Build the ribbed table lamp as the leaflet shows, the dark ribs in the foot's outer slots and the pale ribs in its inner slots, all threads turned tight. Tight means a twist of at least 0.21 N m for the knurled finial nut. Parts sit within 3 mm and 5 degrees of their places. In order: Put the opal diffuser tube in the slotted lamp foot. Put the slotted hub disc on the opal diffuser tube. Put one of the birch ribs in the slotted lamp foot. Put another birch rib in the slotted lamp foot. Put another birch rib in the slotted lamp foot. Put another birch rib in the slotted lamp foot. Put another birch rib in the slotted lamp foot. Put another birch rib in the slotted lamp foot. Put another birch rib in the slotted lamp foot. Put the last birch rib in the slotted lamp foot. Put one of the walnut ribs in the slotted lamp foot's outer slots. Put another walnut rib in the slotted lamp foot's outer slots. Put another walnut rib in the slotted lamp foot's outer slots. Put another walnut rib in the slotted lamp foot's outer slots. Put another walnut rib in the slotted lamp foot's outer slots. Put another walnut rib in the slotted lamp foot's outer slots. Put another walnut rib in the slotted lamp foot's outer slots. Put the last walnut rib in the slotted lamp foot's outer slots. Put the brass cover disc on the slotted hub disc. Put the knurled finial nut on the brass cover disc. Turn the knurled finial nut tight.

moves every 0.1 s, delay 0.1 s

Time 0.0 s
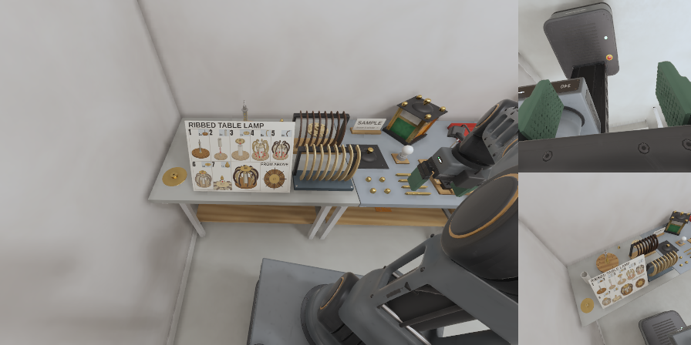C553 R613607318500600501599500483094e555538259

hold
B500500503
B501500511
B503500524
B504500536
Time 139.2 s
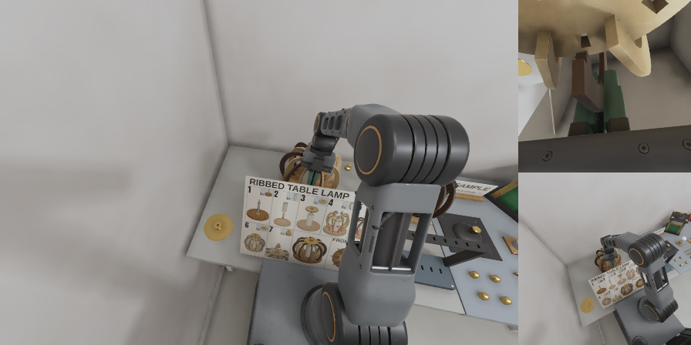C553 R546641345486591460595500469005e549550294

R500509500
R500508500
R500505500
hold
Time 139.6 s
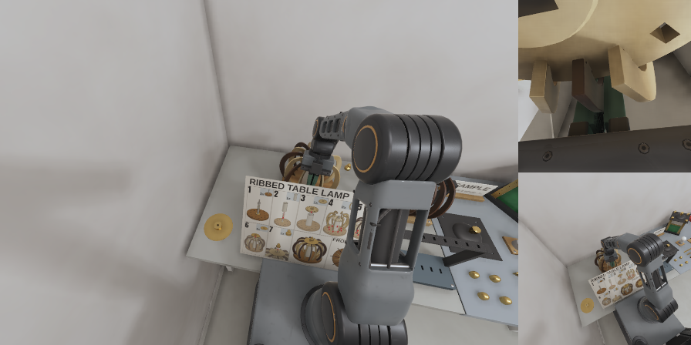C553 R546644346486591460595500468005e549551296

hold
R500502500500500500510
hold
hold
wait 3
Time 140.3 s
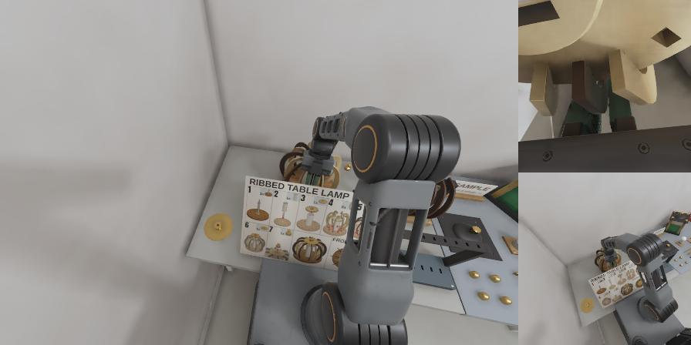C553 R546645345486591460595500469015e549551296

hold
hold
R501493500
R501485500
R500476500
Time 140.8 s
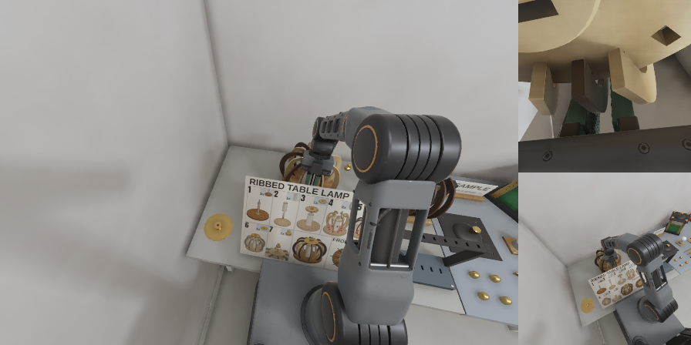C553 R546643345486591460595500469015e549550295

R501469500
R506467499
R514468498
R529473497501499499500
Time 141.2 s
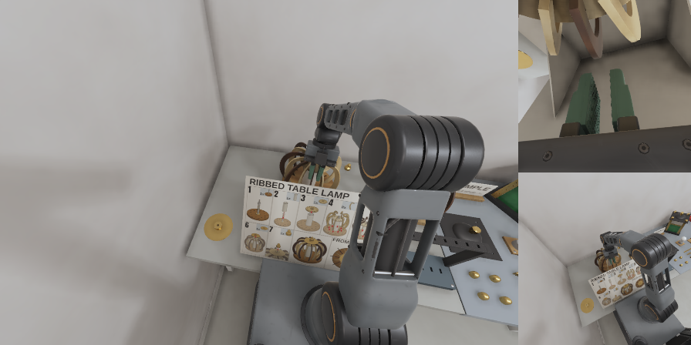C553 R547631345486591460595501468015e550547290

R543478496
R553485494501498500500
R557491494501498500500
R558494493501498499500
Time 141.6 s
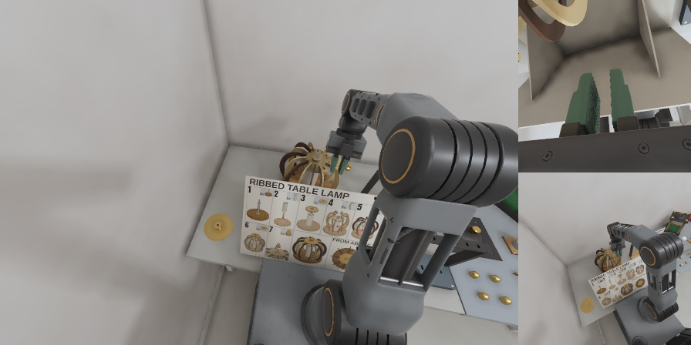C553 R564621343487592462595501470015e554545285

R558497493
R558499493500498499500
R559500493500498499500
R559501493501498499500
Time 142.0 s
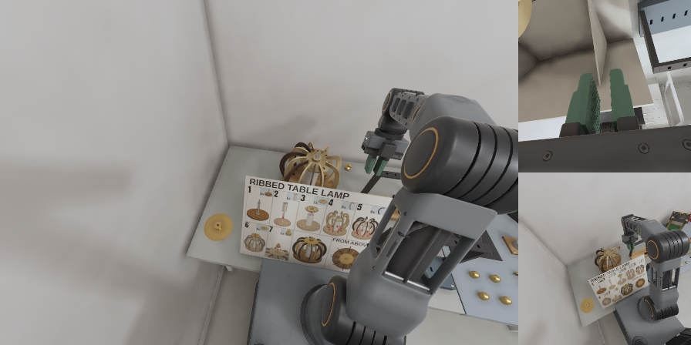C553 R593619340489592462596500473015e565548286

R559503493501497500500
R558506494501497500500
R558509494501497499500
R556515493501496499500
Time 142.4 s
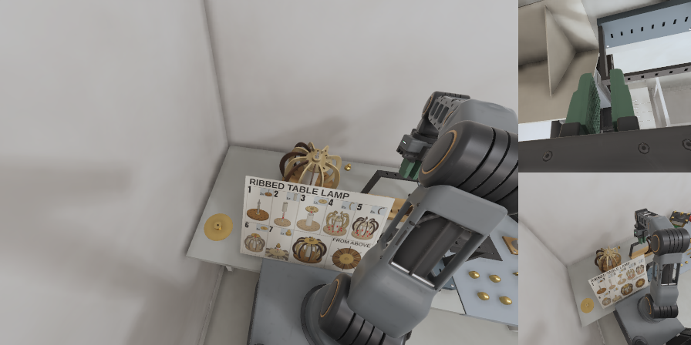C553 R619621337490593464597501476015e577554289

R551521493502496499500
R537528496502497499500
R523532498502498499500
R510534500
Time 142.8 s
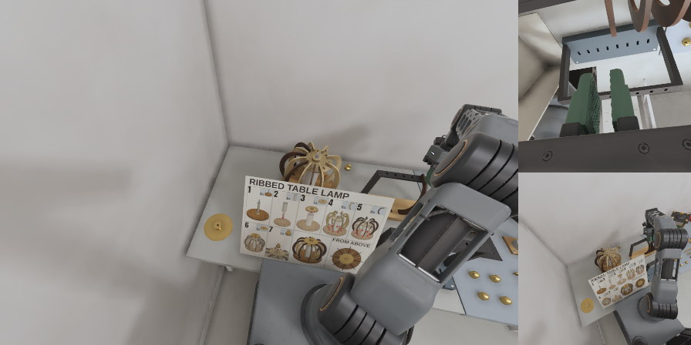C553 R638630334493593465598501481015e586561292

R503533500501500499500
R500526501
R500517501
R499509500
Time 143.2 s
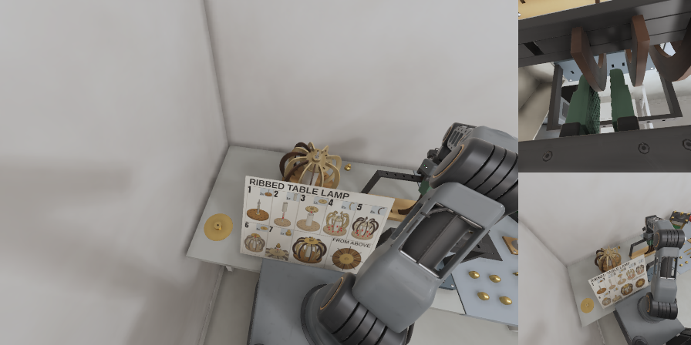C553 R639642334493594466598500481015e588564294

hold
hold
hold
R500500500500500500486
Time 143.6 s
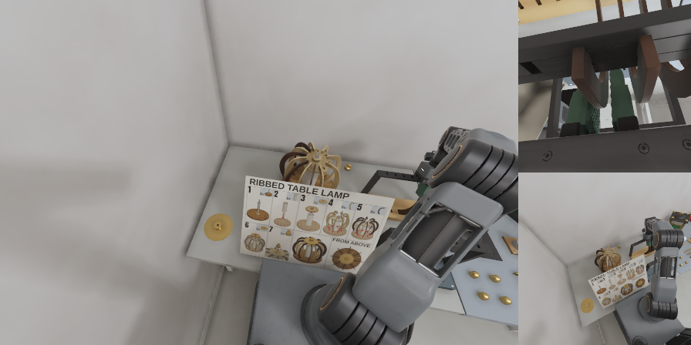C553 R639644334494594466598500481015e588565294

hold
hold
hold
hold
hold
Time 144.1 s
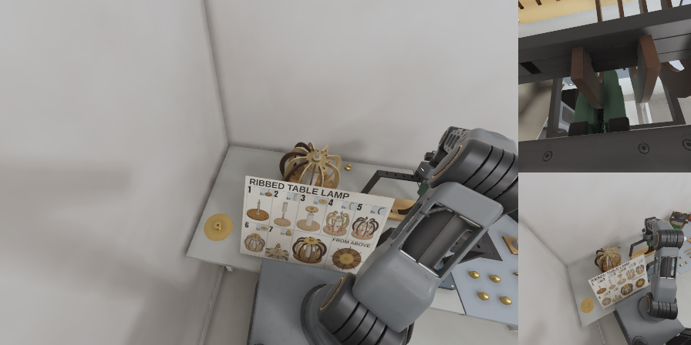C553 R639644334494594466598500481005e588565294

R500498500
R500489500
R500479500500499500500
R496469500500495500500
R491461501500489500500
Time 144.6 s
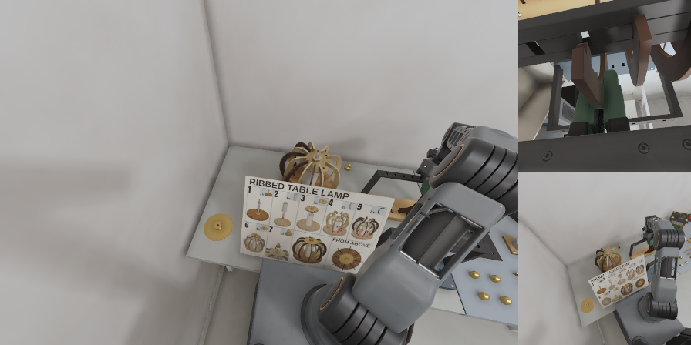C553 R639638334494594466598500482005e586561293

R482454502500479500500
R473452504499470500500
R467452508499465500500
R464455512500464500500
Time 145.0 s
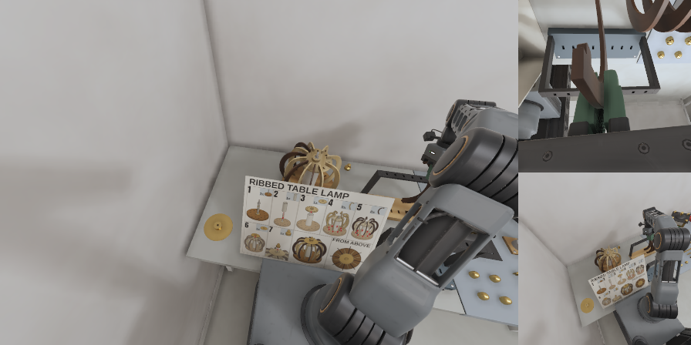C553 R632620335505594466599499512005e577553288

R462460518500463500500
R460465524500463500500
R460473532499464501500
R461481538499464501500
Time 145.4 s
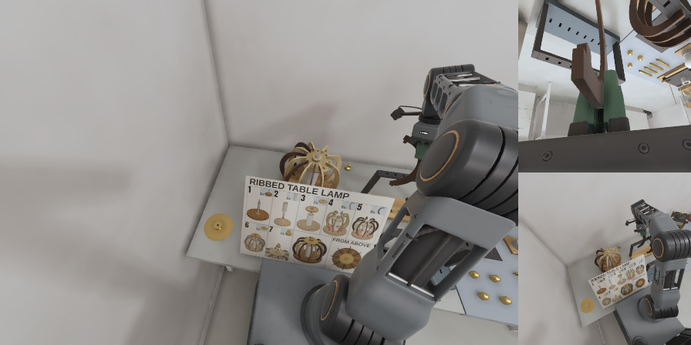C553 R615602343523594474577499564005e564545282

R464492545500463500500
R467499550501463500500
R471503554501464500500
R472504556501463500500
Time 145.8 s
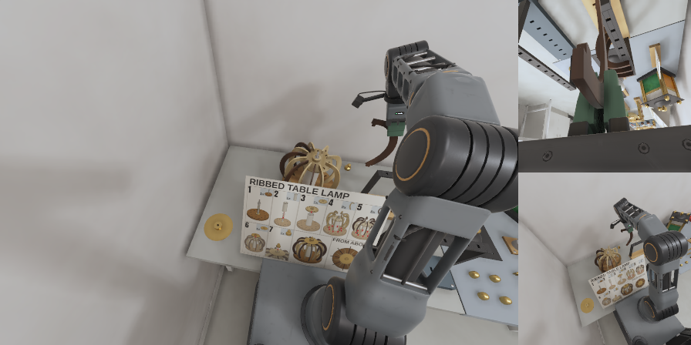C553 R597597365534593492525499597005e557547289

R472504557500463501500
R471504556500463501500
R469509550501465500500
R467515542502466500500
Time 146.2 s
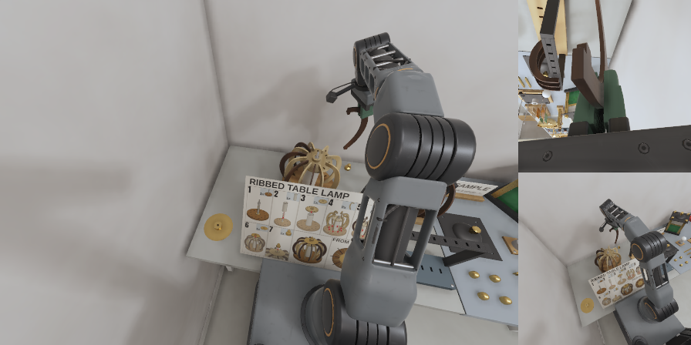C553 R584599389534594511469500595005e554555301

R468527529501467500500
R471540516501467501500
R475550506501466501500
R479555499500466501500
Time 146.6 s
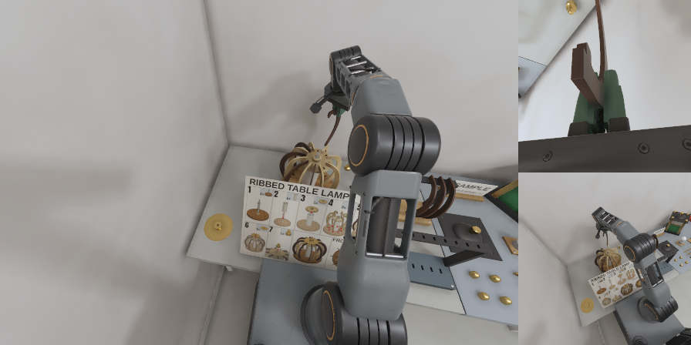C553 R570612400524593527426500568005e551556302

R485553496500471501500
R490546495501477501500
R495534496500487500500
R499522498500495500500
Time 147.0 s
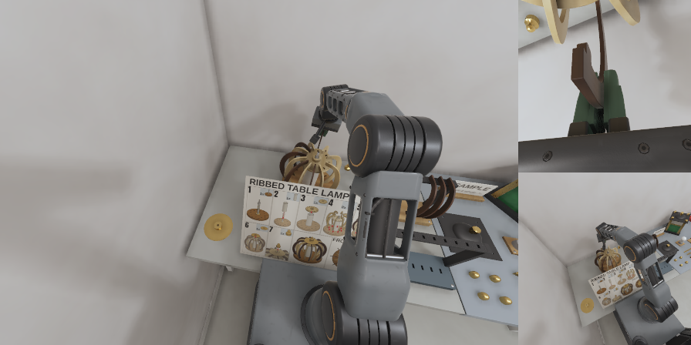C553 R564632399513593534407500536005e551556302

R500512499
hold
hold
hold
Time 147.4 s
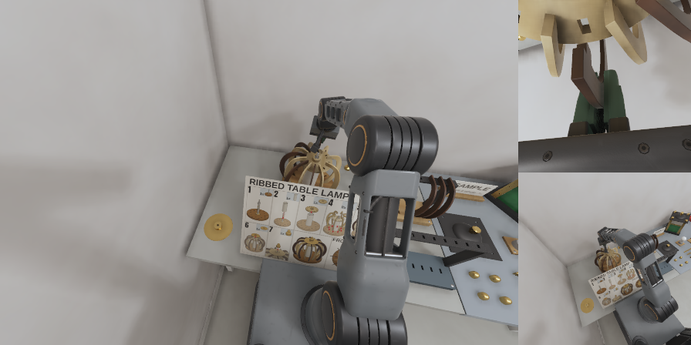C553 R563638398511593535405500531005e552557304

R500504500
R500508500
R500510500
R500509500
R500509500
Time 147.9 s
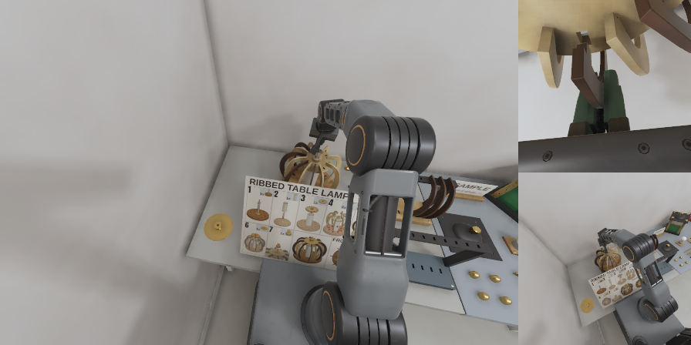C553 R563641398511593535405500532005e552558305

R500509500
R500506500
hold
hold
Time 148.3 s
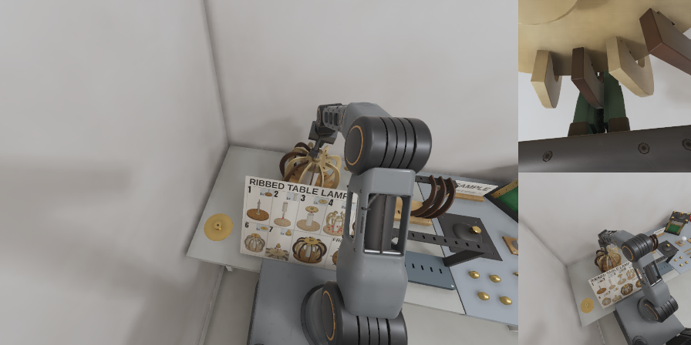C553 R563644398511593535405500532005e552559306

hold
R500501500500500500510
hold
hold
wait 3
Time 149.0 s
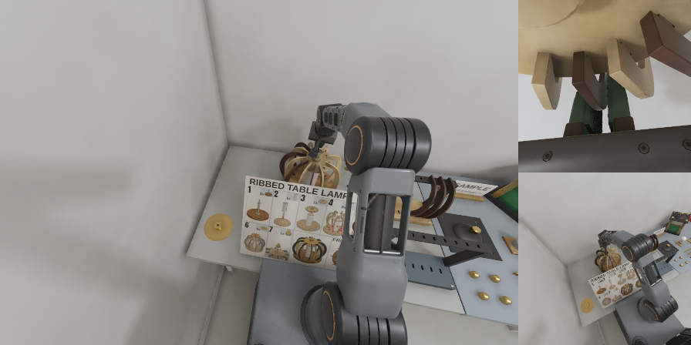C553 R563644398511593535405500532015e552559306

hold
hold
R500493500
R500485500
R500477500
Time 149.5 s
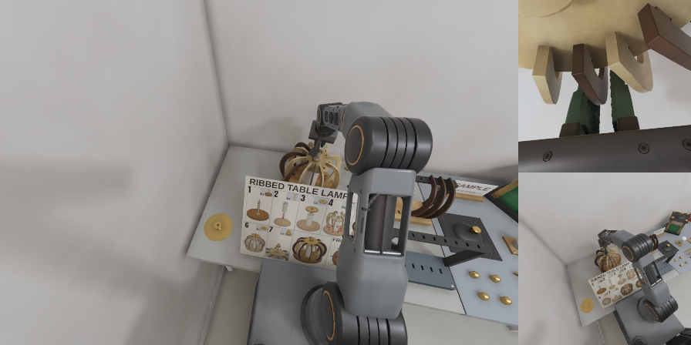C553 R563642398511593535405500532015e552559305

R501471500500501500500
R504465497499507500500
R509462493499516501500
R519464487499527501500
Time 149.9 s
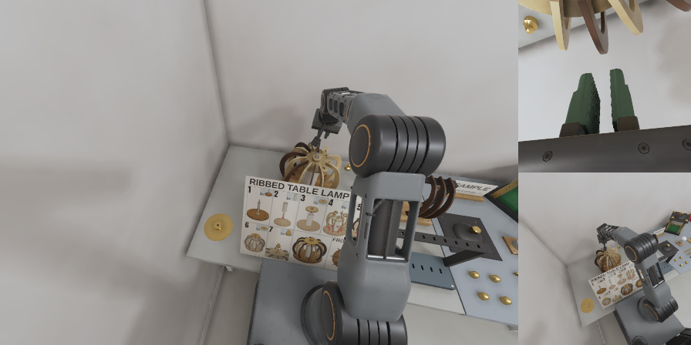C553 R565626397515593533409499542015e551554300

R528469480498535501500
R535477474498539501500
R540484470499540501500
R542489468499540500500
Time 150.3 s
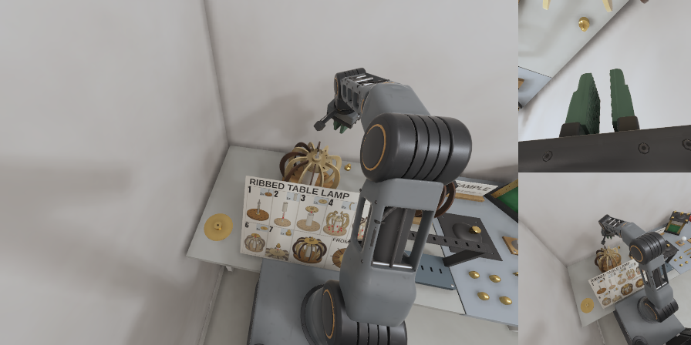C553 R580615386527594519446498584015e554551295

R543492467499540500500
R543495466499540501500
R544497465499541501500
R545498464499541501500
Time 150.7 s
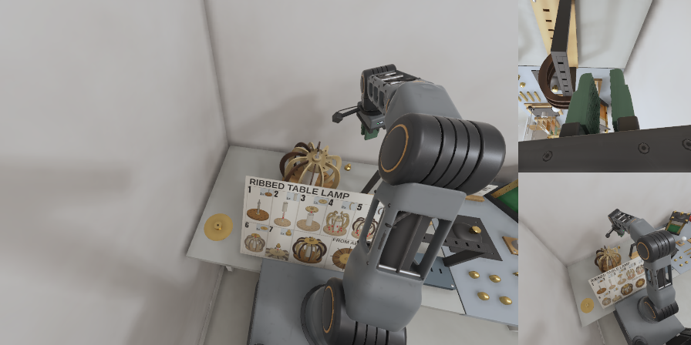C553 R598612371531595500505499600015e559549292

R545500465500540500500
R545503465500540500500
R545504464500540501500
R544506465500540501500
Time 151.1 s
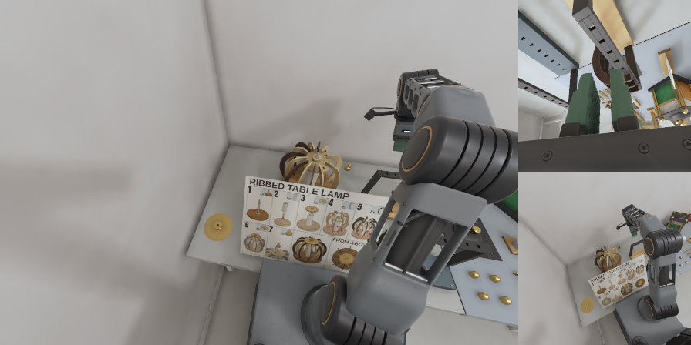C553 R618613356524596483561499579015e568551290

R543508465500540500500
R541511467500540500500
R540514469501540500500
R536521472501539500500
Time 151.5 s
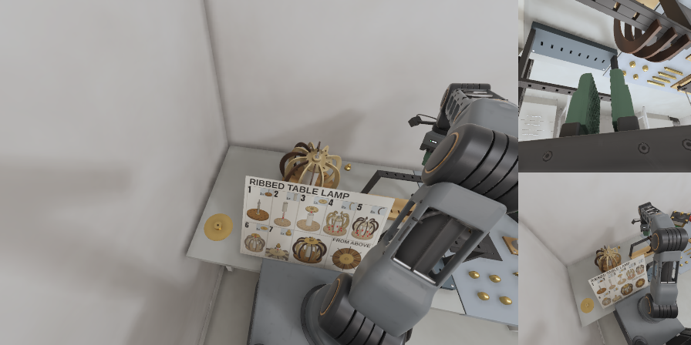C553 R637618341509596473596499529015e579555290

R530528476501537500500
R520534484501529500500
R511538492501521500500
R504537497501511500500
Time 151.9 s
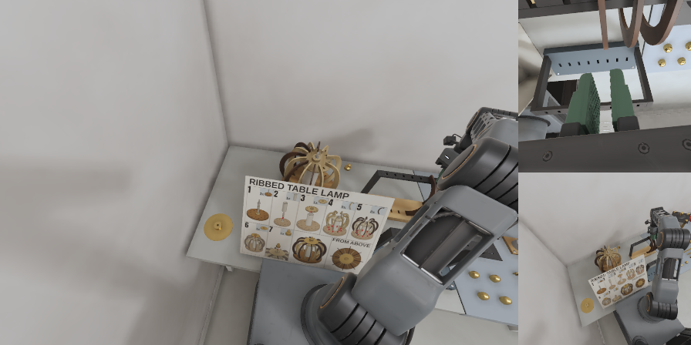C553 R646632334496596474599500484015e589562291

R501532500
R499524500
R500517500
R500509500
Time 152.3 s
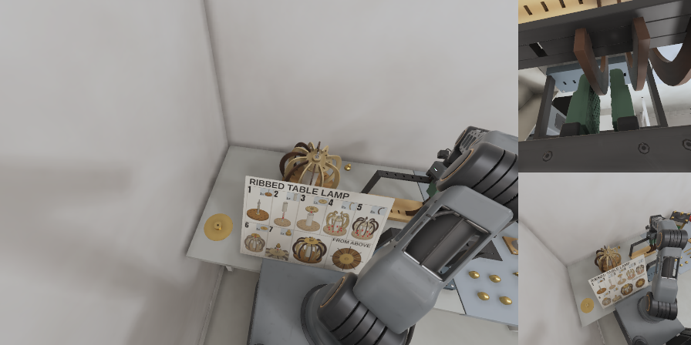C553 R646643334495597475598500481015e591565292

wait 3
R500499500500500500485
hold
R500500500
hold
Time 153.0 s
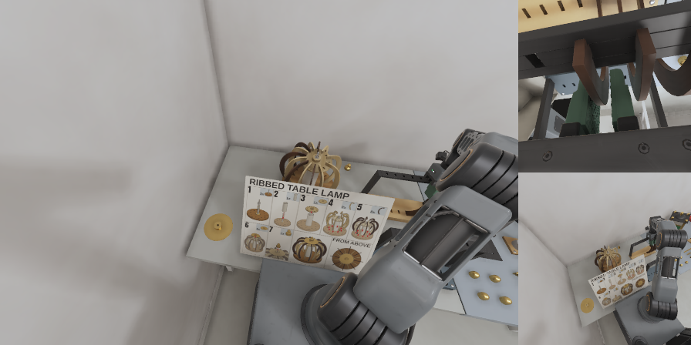C553 R646644334495597475598500481015e591565292

hold
hold
R500498500
R500490500
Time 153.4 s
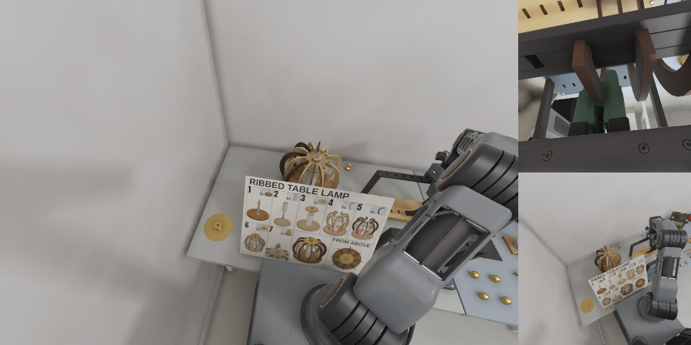C553 R646644333495597475598500481005e591565292

R499480500
R493471501500499500500
R483468502500496500500
R466472504500491500500
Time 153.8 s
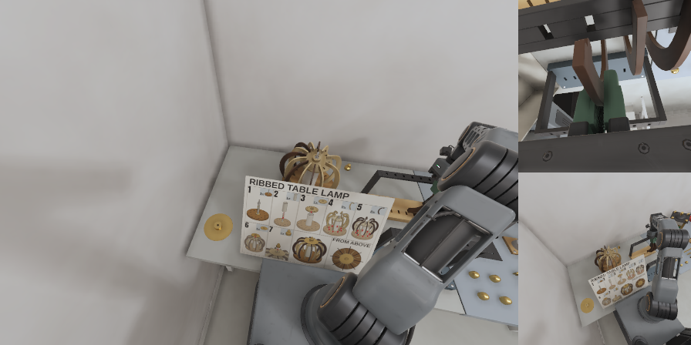C553 R644634334496597475598500483005e587560290

R451478506500487500500
R443485508500485500500
R440491508499483500500
R438496508499482501500
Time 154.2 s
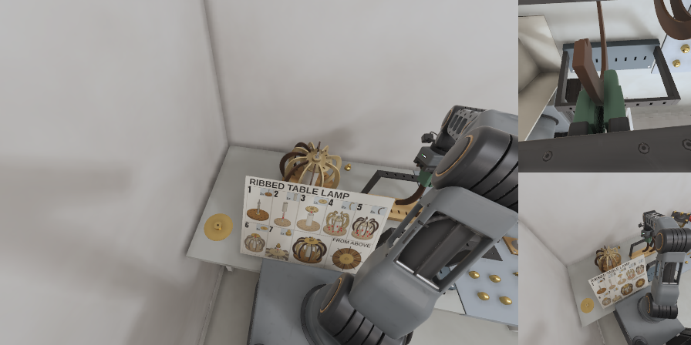C553 R623626337502597475600499503005e572549285

R437498509500482501500
R437500509500483501500
R438502510500484500500
R438506512500486500500
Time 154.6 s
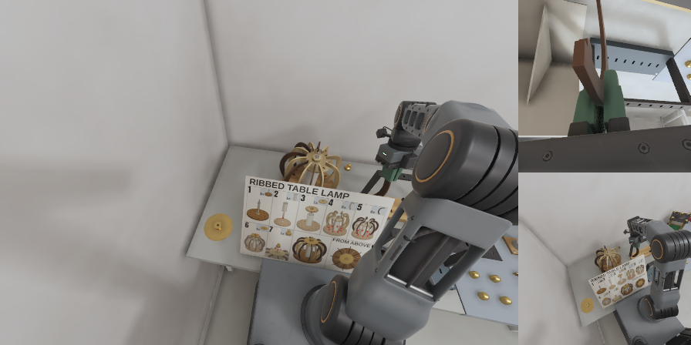C553 R599625340508597475597499526005e562545282

R440510514500489501500
R449519515500492501500
R460525514500495501500
R476525509500497501500
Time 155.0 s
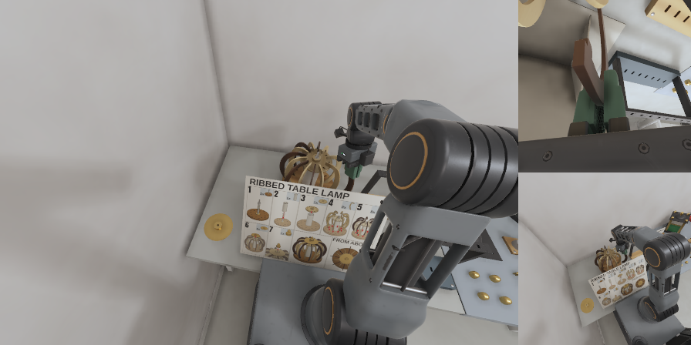C553 R571631346512596477590499543005e552545285

R490520505
R497511502
hold
hold
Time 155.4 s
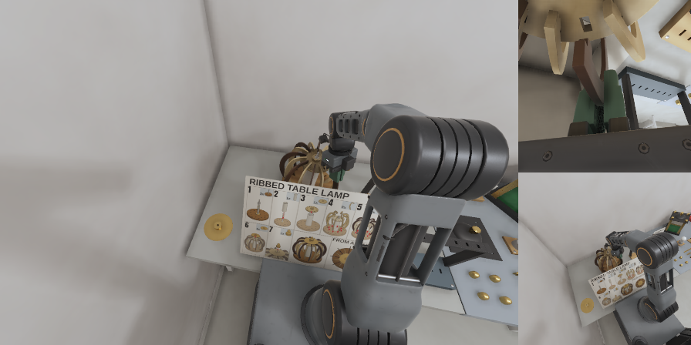C553 R567638348512597477589500545005e552546288

hold
R501504500
R501508500
R500510500
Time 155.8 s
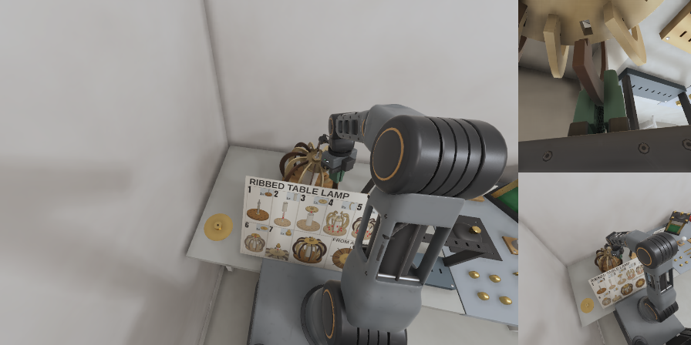C553 R567640348512597477589500545005e552547289

R500510500
R500510500
R500509500
R500505500
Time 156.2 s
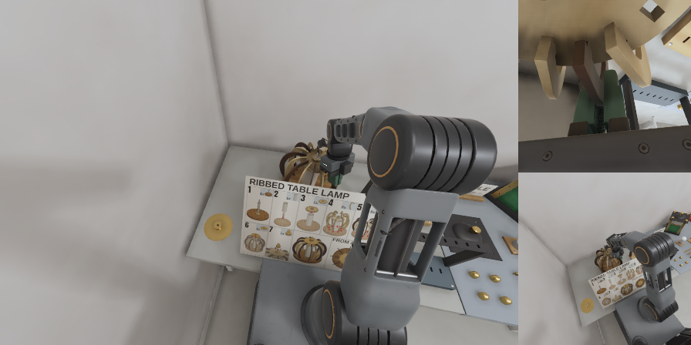C553 R567644348512597477589500545005e552548291

R500502500
hold
hold
R500502500500500500510
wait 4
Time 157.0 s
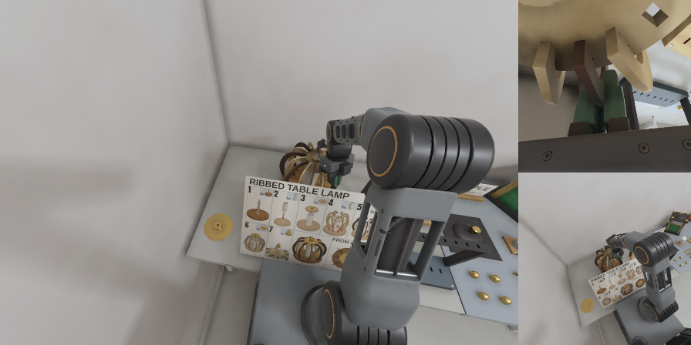C553 R567645348512597477589500545012e552548291

hold
hold
hold
hold
